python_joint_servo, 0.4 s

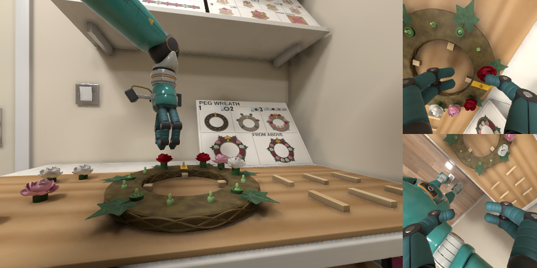R joints 158 74 -75 115 142 -106 129, 300 -143 1169, -1 1 -100, 70 -71 -1, 49, tips 0 -33 130, 12 32 131, -12 32 131. L joints 150 35 -122 76 -43 69 69, 555 15 946, 0 0 -100, 95 30 0, 50, tips 0 34 133, 12 -33 131, -12 -32 131. Torso joints 383. Base. Head -9 0. Camera 184 -15 979, 99 -16 0, -16 -99 0
right.servo_j([2.765, 1.299, -1.303, 1.999, 2.476, -1.850, 2.257])
right.gripper.move(0.049)
right.move_thumb(0.000, -0.033, 0.130)
right.move_index(0.012, 0.032, 0.131)
right.move_middle(-0.012, 0.032, 0.131)
left.servo_j([2.620, 0.608, -2.129, 1.327, -0.757, 1.206, 1.201])
left.gripper.move(0.050)
left.move_thumb(0.000, 0.034, 0.133)
left.move_index(0.012, -0.033, 0.131)
left.move_middle(-0.012, -0.032, 0.131)
torso.move(0.383)
base.move(0.000, 0.000, 0.000)
head.move(-0.164, -0.001)

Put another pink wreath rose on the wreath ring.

right.servo_j([2.763, 1.300, -1.304, 2.002, 2.475, -1.848, 2.257])
right.move_thumb(0.000, -0.034, 0.130)
right.move_middle(-0.012, 0.033, 0.132)
left.servo_j([2.630, 0.819, -2.068, 1.608, -0.899, 1.185, 0.693])
left.gripper.move(0.049)
left.move_thumb(0.000, 0.034, 0.130)
